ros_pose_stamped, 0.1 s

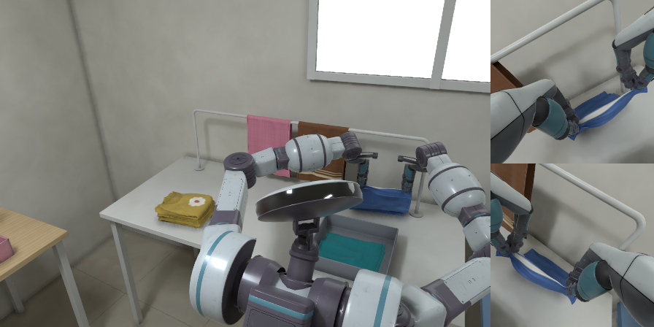R 967 -173 993, 2 11 -99, 98 20 4, 0, tips 20 50 154, 30 65 155, 6 65 154. L 948 6 991, 3 -11 -99, -100 -2 -3, 0, tips 20 -46 154, 30 -62 155, 6 -61 154. Base. Camera -554 -242 1816, 78 43 -44, 46 -88 -4
right_pose: {position: {x: 0.9667, y: -0.1731, z: 0.9927}, orientation: {x: -0.631, y: -0.774, z: -0.049, w: 0.028}}
right_gripper: {position: 0.0000}
right_thumb: {thumb_x: 0.0200, thumb_y: 0.0496, thumb_z: 0.1538}
right_index: {index_x: 0.0301, index_y: 0.0646, index_z: 0.1553}
right_middle: {middle_x: 0.0056, middle_y: 0.0645, middle_z: 0.1540}
left_pose: {position: {x: 0.9479, y: 0.0060, z: 0.9906}, orientation: {x: 0.712, y: -0.700, z: 0.050, w: 0.029}}
left_gripper: {position: 0.0000}
left_thumb: {thumb_x: 0.0203, thumb_y: -0.0462, thumb_z: 0.1542}
left_index: {index_x: 0.0298, index_y: -0.0618, index_z: 0.1546}
left_middle: {middle_x: 0.0056, middle_y: -0.0610, middle_z: 0.1542}
base: {forward: 0.0000, left: 0.0000, turn_left: 0.000}

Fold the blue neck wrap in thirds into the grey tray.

right_pose: {position: {x: 0.9687, y: -0.1681, z: 1.0161}, orientation: {x: -0.644, y: -0.763, z: -0.051, w: 0.026}}
right_thumb: {thumb_x: 0.0235, thumb_y: 0.0699, thumb_z: 0.1465}
right_index: {index_x: 0.0291, index_y: 0.0513, index_z: 0.1496}
right_middle: {middle_x: 0.0057, middle_y: 0.0596, middle_z: 0.1515}
left_pose: {position: {x: 0.9534, y: 0.0121, z: 1.0139}, orientation: {x: 0.709, y: -0.703, z: 0.054, w: 0.025}}
left_gripper: {position: 0.0001}
left_thumb: {thumb_x: 0.0234, thumb_y: -0.0642, thumb_z: 0.1484}
left_index: {index_x: 0.0290, index_y: -0.0507, index_z: 0.1509}
left_middle: {middle_x: 0.0060, middle_y: -0.0580, middle_z: 0.1525}
base: {forward: 0.0000, left: 0.0001, turn_left: 0.000}
